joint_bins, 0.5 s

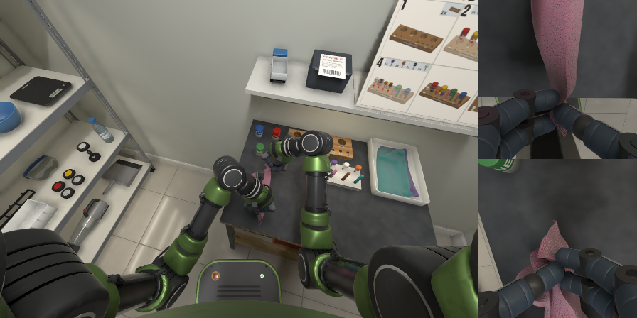R joints 0 4 121 44 -97 128, 497 -129 122, 11 13 -99, -37 -92 -16, 0, tips 0 -3 141, 12 7 144, -12 8 145. L joints -36 -1 127 46 -101 129, 322 -73 123, -4 -14 -99, -28 -95 14, 0, tips 0 5 141, 12 -7 144, -12 -7 144. Torso joints 595. Base. Head 0 57. Camera 102 -1 787, 54 0 -84, 0 -100 0

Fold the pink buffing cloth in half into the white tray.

129 128 134 131 130 130 0 128 128 128 128 128 128 128 128 128 134 129 133 138 129 132 0 128 128 128 128 128 128 128 128 128 128 128 128 128 128 128
